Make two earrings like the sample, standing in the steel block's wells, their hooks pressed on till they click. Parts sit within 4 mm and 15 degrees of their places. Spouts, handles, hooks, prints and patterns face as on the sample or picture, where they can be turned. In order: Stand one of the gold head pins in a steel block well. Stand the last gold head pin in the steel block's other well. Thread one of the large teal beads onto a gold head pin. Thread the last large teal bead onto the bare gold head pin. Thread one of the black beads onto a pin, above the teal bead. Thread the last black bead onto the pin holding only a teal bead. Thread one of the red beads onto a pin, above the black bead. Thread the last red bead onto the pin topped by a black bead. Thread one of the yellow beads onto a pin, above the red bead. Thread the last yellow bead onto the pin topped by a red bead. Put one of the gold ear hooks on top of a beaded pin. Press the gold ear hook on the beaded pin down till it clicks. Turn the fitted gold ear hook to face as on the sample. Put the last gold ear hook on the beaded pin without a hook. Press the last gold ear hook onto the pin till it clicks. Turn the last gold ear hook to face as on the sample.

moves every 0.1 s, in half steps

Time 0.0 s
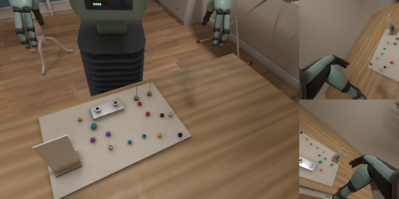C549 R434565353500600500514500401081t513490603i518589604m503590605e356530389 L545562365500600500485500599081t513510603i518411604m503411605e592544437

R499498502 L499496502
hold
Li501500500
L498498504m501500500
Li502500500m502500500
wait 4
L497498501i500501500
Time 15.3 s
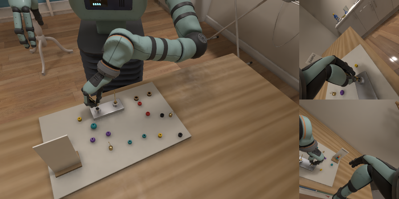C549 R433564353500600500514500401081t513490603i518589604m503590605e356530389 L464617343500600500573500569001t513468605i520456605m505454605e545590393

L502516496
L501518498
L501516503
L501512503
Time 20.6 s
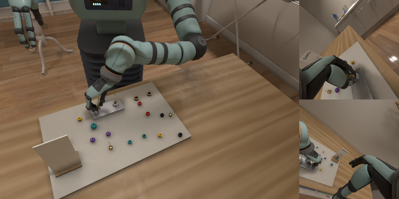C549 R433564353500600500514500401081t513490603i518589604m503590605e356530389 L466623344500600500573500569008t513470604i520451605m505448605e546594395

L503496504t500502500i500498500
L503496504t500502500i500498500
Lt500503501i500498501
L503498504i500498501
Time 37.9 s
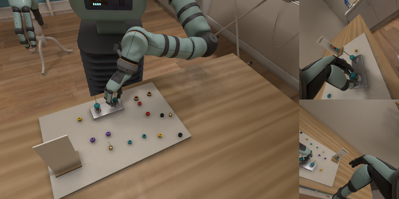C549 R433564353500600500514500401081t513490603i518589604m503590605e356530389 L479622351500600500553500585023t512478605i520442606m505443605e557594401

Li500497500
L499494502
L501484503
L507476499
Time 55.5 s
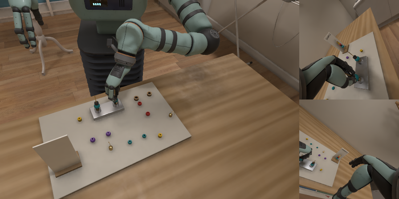C549 R433564353500600500514500401081t513490603i518589604m503590605e356530389 L479617351500600500537500593007t513471604i520453605m505450606e557589397

Lt500499500i500501500m500501500
L501498503t500501500i500499500m500499500
Lt500501500m500498500
Lt500502500i500497500m500498500
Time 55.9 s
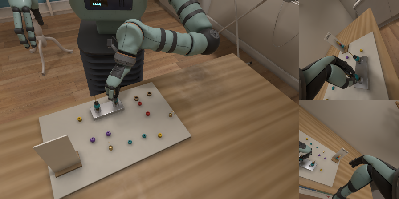C549 R433564353500600500514500401081t513490603i518589604m503590605e356530389 L479617351500600500537500593010t513473605i520452606m505448606e557589398

Lt500502500i500497500m500497500
Lt500505500i500493500m500495500
Lm500496500
L501496503t500501500i500498500m500500499
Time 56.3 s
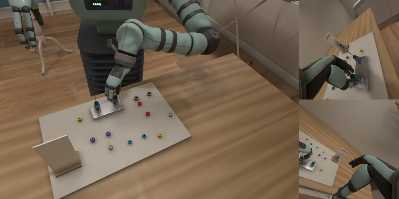C549 R433564353500600500514500401081t513490603i518589604m503590605e356530389 L479617351500600500537500593019t512477605i520445606m505444606e557589398

L502486501t500505500i500495500m500496500
L504478500500502500500i500495500
L522484491500504500500m500496500
L542496482500504500500
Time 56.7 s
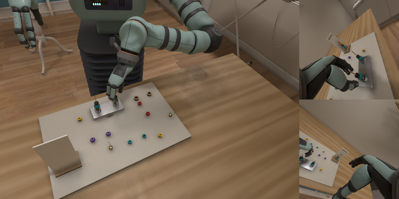C549 R433564353500600500514500401081t513490603i518589604m503590605e356530389 L482615349500600500539500592027t512480605i520441606m505441605e558587398

L561512489500506500500
L572526504500508500500
L567528523500506500500
L555522538500506500500
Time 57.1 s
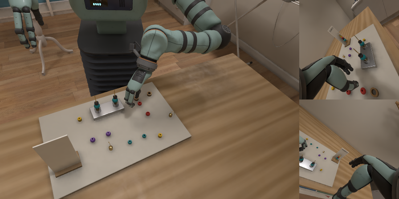C549 R433564353500600500514500401081t513490603i518589604m503590605e356530389 L496620351500600500544500590028t512481605i520440606m505441605e569589407

L535514533
L519508520500502500500
L506502510
hold
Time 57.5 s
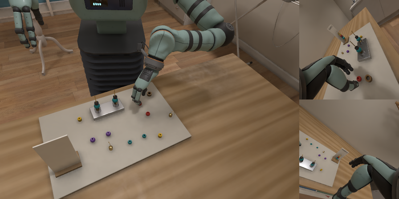C549 R433564353500600500514500401081t513490603i518589604m503590605e356530389 L500622355500600500545500589028t512481605i520440606m505441605e574590413

hold
hold
hold
L499510502t500497500i500502500m500501500
L499524502t501493499i499504499m500502499
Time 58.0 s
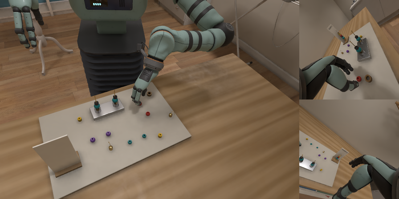C549 R433564353500600500514500401081t513490603i518589604m503590605e356530389 L500623355500600500545500589027t512481605i520441606m505441605e574590413

L498528504t500497500i500502500m500501500
L499524502t500495499i500503499m500502499e492524507
L499516502t500499500i500502500m500501500
L499508502t500496500i500505500m500504500
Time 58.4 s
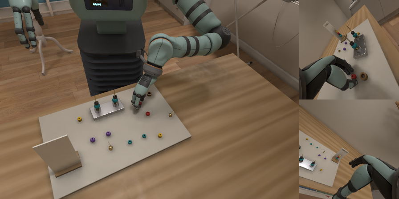C549 R433565353500600500514500401081t513490603i518589604m503590605e356530389 L500629355500600500545500589019t513475604i520444605m505443605e573595415

L499502502
Lt500497500i500504500m500504500
Lt500496500i500505500m500504500
Lt500496500i500505500m500504500
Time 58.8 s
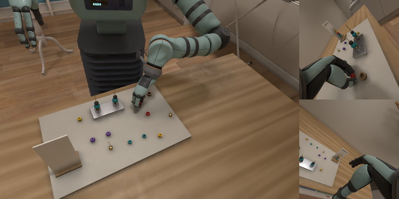C549 R433564353500600500514500401081t513490603i518589604m503590605e356530389 L500630355500600500545500589012t513472604i520449605m505447605e573595415

Lt500498500i500505500m500504500
Lt500501500i500500499m500504501
Lt500499499i499501499m500501500
Lt501494498i499504499
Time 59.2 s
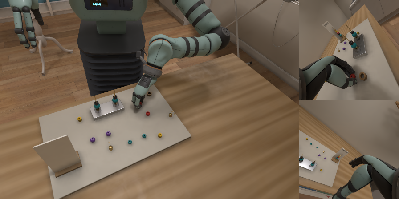C549 R433564353500600500514500401081t513490603i518589604m503590605e356530389 L500630355500600500545500589010t512473605i520450605m505450606e573595415

L501496503
L499482502
L496462500m500501499
L481438498
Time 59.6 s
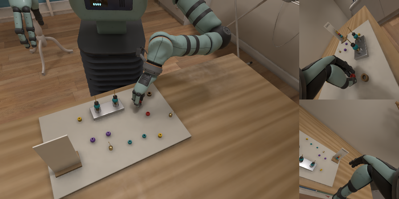C549 R433564353500600500514500401081t513490603i518589604m503590605e356530389 L500626355500600500545500589009t513471604i520451606m505449605e573593414

L464418496i499503499
L444416491
L433424487
L435438488
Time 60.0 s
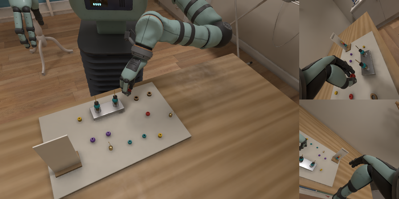C549 R433564353500600500514500401081t513490603i518589604m503590605e356530389 L488609353500600500545500589009t513471604i520451606m505449605e566583401

L443452490
L461474494
L479492499
L493498501
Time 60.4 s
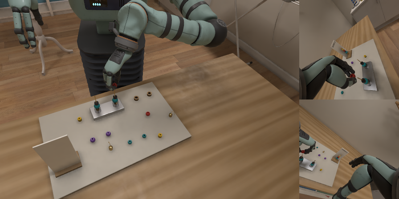C549 R433565353500600500514500401081t513490603i518589604m503590605e356530389 L479603351500600500545500589009t513471604i520451606m505449605e558579394

L499498502
hold
hold
Lt500495499m500502499
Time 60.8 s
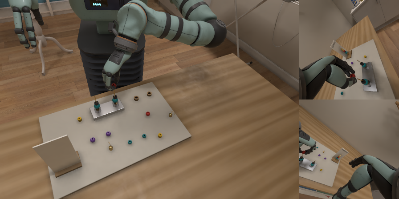C549 R433564353500600500514500401081t513490603i518589604m503590605e356530389 L479603351500600500545500589009t513471604i520451606m505449605e558579394

hold
hold
L500506504i500504499
L500516504
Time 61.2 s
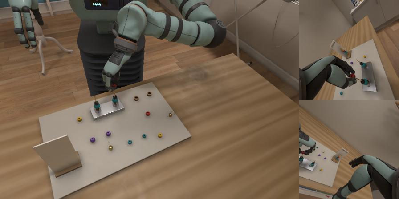C549 R433564353500600500514500401081t513490603i518589604m503590605e356530389 L479605351500600500545500589009t512471604i520451606m505450605e558579394

L500518504
L501518503
L501524503
L501532503
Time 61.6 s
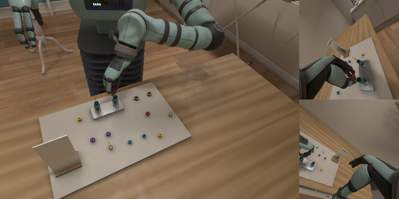C549 R433564353500600500514500401081t513490603i518589604m503590605e356530389 L479610351500600500545500589008t512471604i521451606m505450605e558583396

L501528503
L501518503
L501506503
L501500503
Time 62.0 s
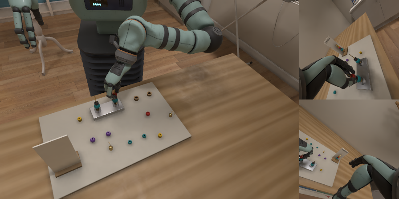C549 R433564353500600500514500401081t513490603i518589604m503590605e356530389 L479614351500600500545500589008t512471604i521451606m505450605e558586397

hold
hold
Lt501496499i499502499m500501500
L501498503t500499500i500501500
Lt500501500i500499500m500499500
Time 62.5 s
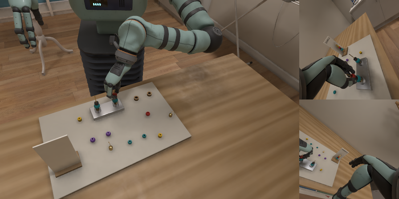C549 R433564353500600500514500401081t513490603i518589604m503590605e356530389 L479615351500600500545500589009t512472605i521451606m505449605e558586397

Lt500501500i500499500m500499500
Lt500502500i500498500m500498500
Lt500503500i500497500m500497500
Lt500506500i500493500m500494500
